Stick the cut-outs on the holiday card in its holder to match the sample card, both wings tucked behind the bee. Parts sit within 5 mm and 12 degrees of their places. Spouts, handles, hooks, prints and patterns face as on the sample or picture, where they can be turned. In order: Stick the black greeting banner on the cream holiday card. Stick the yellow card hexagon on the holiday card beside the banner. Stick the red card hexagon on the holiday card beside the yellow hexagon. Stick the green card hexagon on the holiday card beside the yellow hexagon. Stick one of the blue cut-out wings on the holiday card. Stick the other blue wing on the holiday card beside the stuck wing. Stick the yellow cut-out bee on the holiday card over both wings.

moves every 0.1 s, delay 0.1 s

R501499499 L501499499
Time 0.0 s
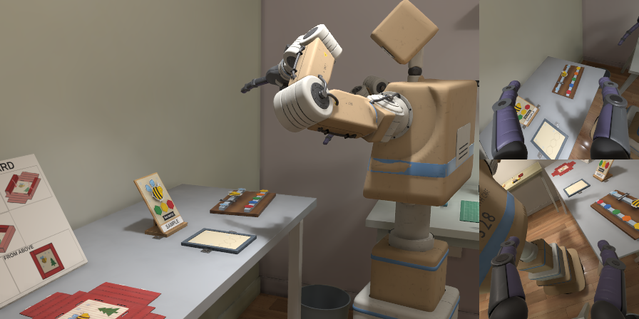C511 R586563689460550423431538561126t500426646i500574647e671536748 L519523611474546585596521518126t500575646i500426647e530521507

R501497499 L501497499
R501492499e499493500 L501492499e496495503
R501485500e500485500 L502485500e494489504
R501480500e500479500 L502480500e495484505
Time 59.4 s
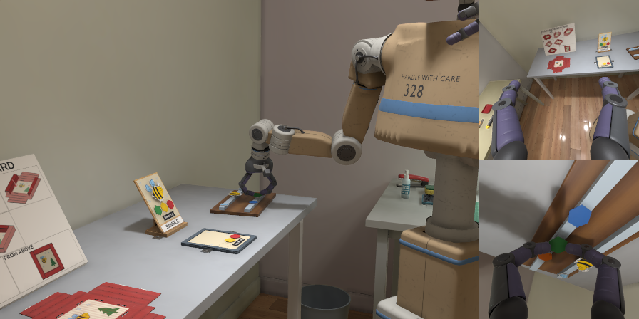C511 R512612676494597526403501476021t500480630i500517631e580565645 L588486469413546514527521594126t500575646i500426647e677488431

hold
R500497498500501502500
R500495495501502503500t500503499
R499494490501505506500
R498494486502507509500
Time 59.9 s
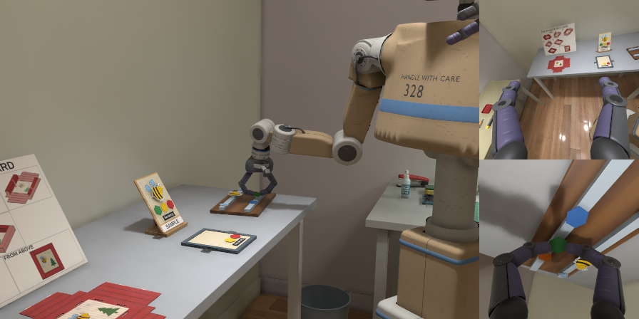C511 R512611675492596526403498477020t500480630i500517631e581565645 L588486469413546514527521594126t500575646i500426647e677488431

R497494480502508511500
R496494476500508511500
R495495471498508512500
R494495466497508513500
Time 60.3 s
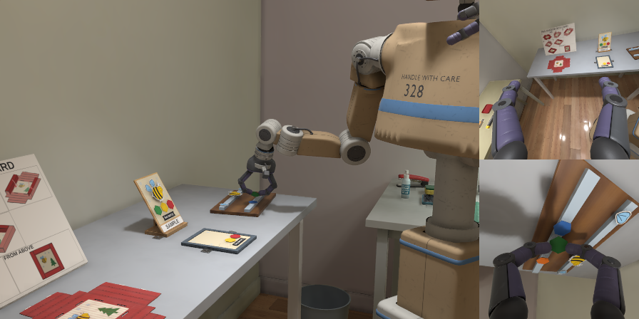C511 R510609666481594530402484489020t500480630i500517631e586565647 L588486469413546514527521594126t500575646i500426647e677488431

R494495465496508514500
R493495464495508515500
R493495464493507515500
R493496464491507515500
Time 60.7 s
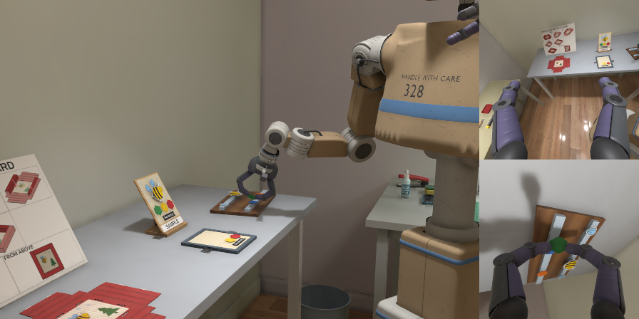C511 R506607649464589528408461503020t500480630i500517631e589563653 L588486469413546514527521594126t500575646i500426647e677488431

R493496464489507514500
R493497464488507513500e497503492
R493497464488507511500e496506486
R493498464488507508500e495509480
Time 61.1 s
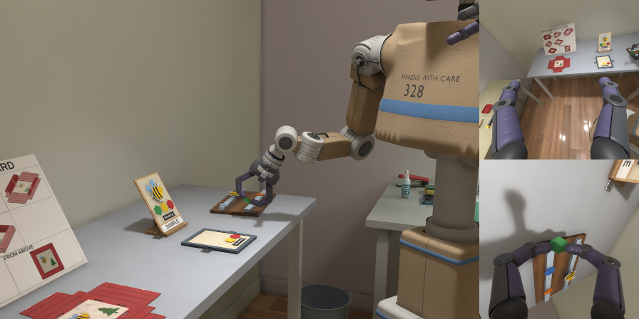C511 R502606633449584519419445521020t500480630i500517631e588563651 L588486469413546514527521594126t500575646i500426647e677488431

R493499464487507504500e495510474
R492499464487507500500
R491499464487507496500
R491501464487507492500
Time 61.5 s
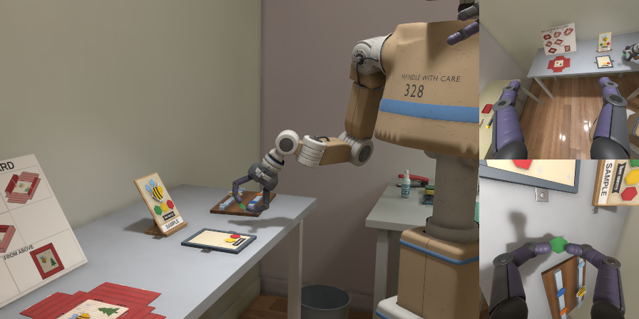C511 R499606618446584511424446537020t500480630i500517631e585566643 L588486469412546514527521594126t500575646i500426647e677488431

R491502464488508489500
R491502465490509488500
R490503465491509488500
R491504464492509487500
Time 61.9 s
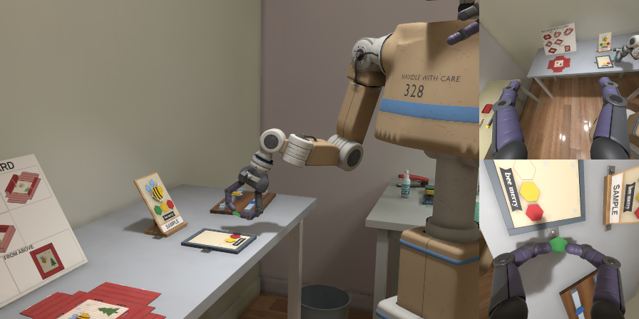C511 R494608600462592501424468556020t500480630i500517631e570566626 L588486469413546514527521594126t500575646i500426647e677488431

R492504465494510487500
R491504466496510487500
R491505470497510488500
R493505474498510488500
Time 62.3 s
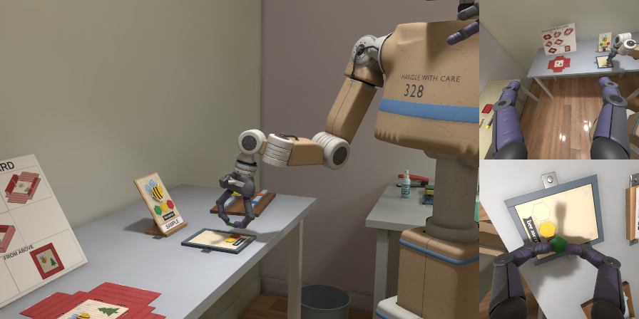C511 R491611585480598498429487569020t500480630i500517631e558560609 L588486469412546514527521594126t500575646i500426647e677488431

R494505479500510488500
R496505485501509489500
R498505490501507492500
R499504495500505495500
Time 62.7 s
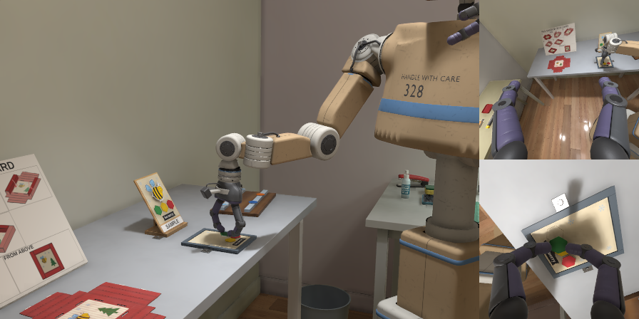C511 R489613576497600500439498579020t500480630i500517631e549551597 L588486469412546514527521594126t500575646i500426647e677488431

R500502499
R501500501500500500500
hold
hold
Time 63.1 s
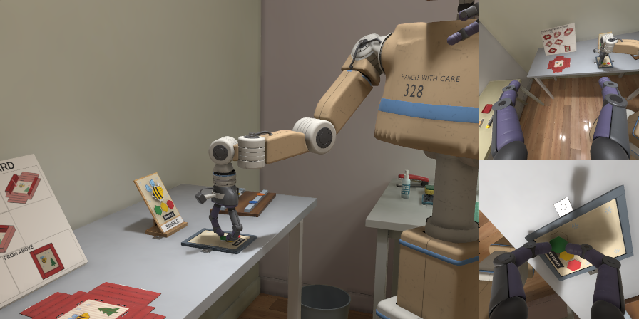C511 R488615574500600500441500581020t500480630i500517631e548549596 L588486469412546514527521594126t500575646i500426647e677488431

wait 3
R501498502
hold
hold
R501499502
hold
hold
R500503502
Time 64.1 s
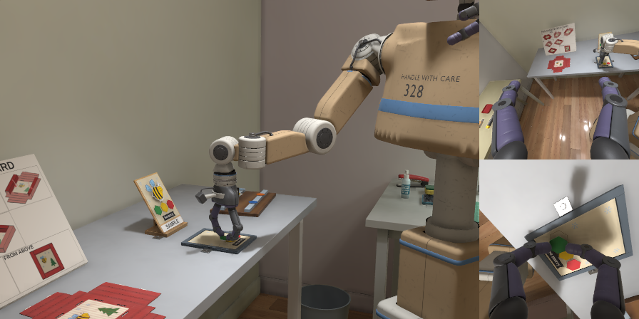C511 R489615575500600500441500581020t500480630i500517631e548549596 L588486469412546514527521594126t500575646i500426647e677488431

R500507502
R500507501
R501506501
R501505501
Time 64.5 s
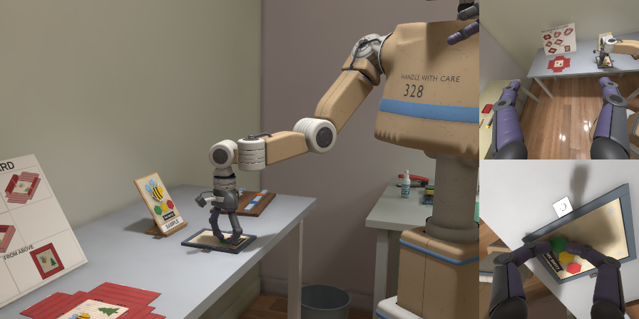C511 R488618575500600500441500581020t500480630i500517631e548549595 L588486469412546514527521594126t500575646i500426647e677488431

R501504501
hold
R501501502
hold
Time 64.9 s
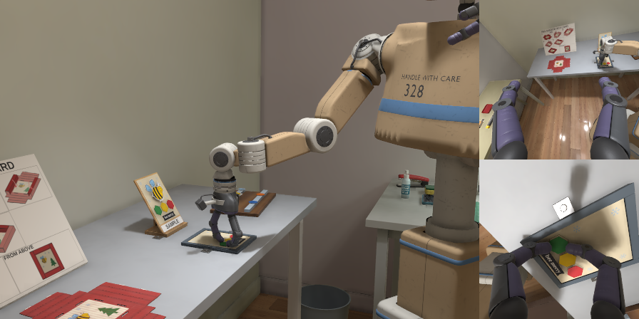C511 R488619575500600500441500581020t500481630i500517630e548549595 L589486469412546514527521594126t500575646i500426647e677488431

hold
Rt500501499i500498500
Rt500500501i500499500
Rt500498500i500502500
Rt500495500i500505500
Rt500493501i500508500
Rt500492502i500509501
Rt500496501
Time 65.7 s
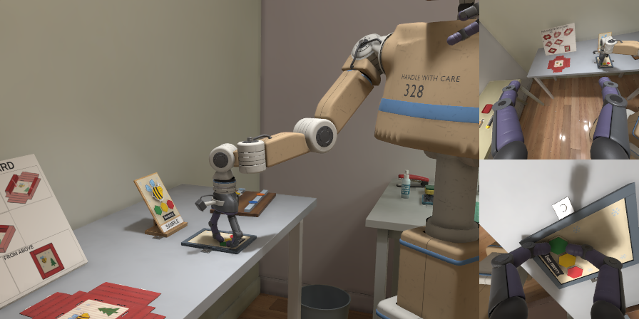C511 R488619575500600500441500581026t500477629i500519629e548549595 L588486469413546514527521594126t500575646i500426647e677488431

Ri500502501
hold
Rt500499501
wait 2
Rt500500501
Rt500496501i500504501
R501498502t500495501
R501495502i500505501
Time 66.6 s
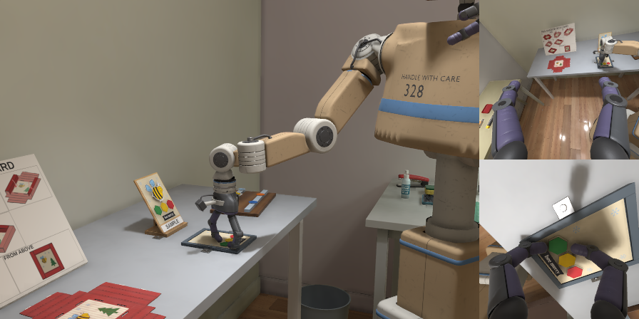C511 R488619575500600500441500581037t500473630i500526630e548549595 L588486469412546514527521594126t500575646i500426647e677488431

R500492502t500497500
R500491502t500501500i500501500
R501492503500498501500t500502499i500499499
R501492505499495503500
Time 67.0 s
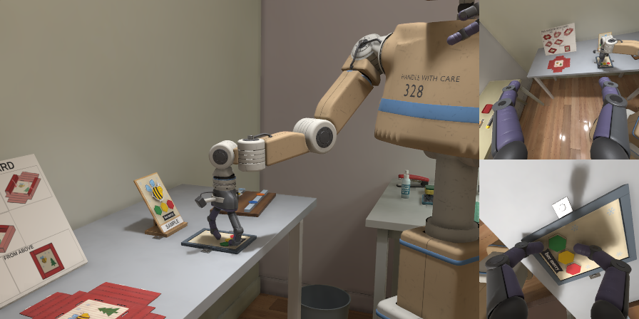C511 R488617575500600500441500581044t500469631i500529631e548549595 L588486469412546514527521594126t500575646i500426647e677488431

R501491507499492505500
R501491509499488507500
R501491512500486509500
R501491515501485510500
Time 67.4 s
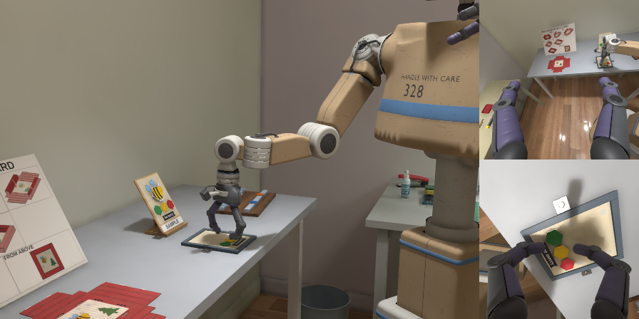C511 R488614577493600499432496573041t500471630i500528630e552554600 L588486469412546515527521594126t500575646i500426647e677488431

R501491517501485510500
R501491519502485509500
R501492522503485509500
R501492523504485510500
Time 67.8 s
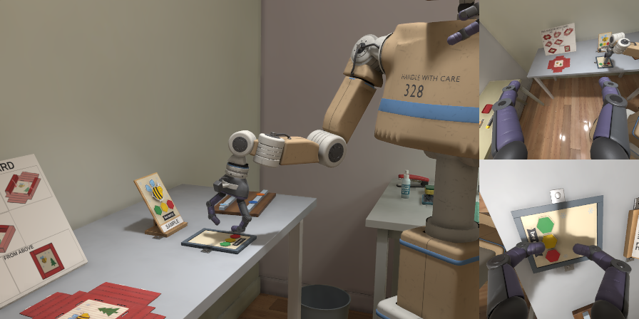C511 R488610585477597498417482553041t500471630i500528630e561562613 L588486469412546515527521594126t500575646i500426647e677488431

R500493523505486510500
R501494523507486510500
R500494524508486510500
R500494523508486510500
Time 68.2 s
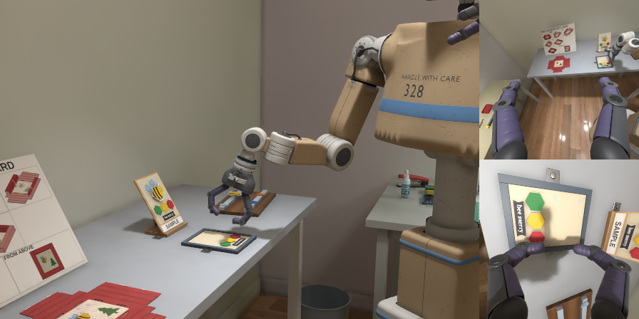C511 R488607595463593499412465531041t500471630i500528630e568566622 L588486469413546515527521594126t500575646i500426647e677488431

R501495524509486510500
R501496523510487509500
R500497523511487508500
R500497524512488507500
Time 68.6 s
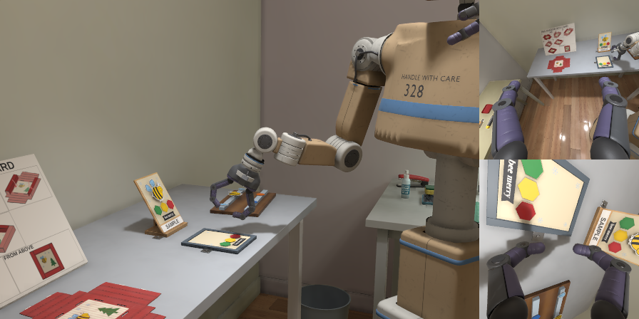C511 R487605605450587503414450506041t500471630i500528630e576567631 L588486469413546515527521594126t500575646i500426647e677488431

R500498523512489505500
R500499523512488503500
R499499524512488500500
R499499524512488497500
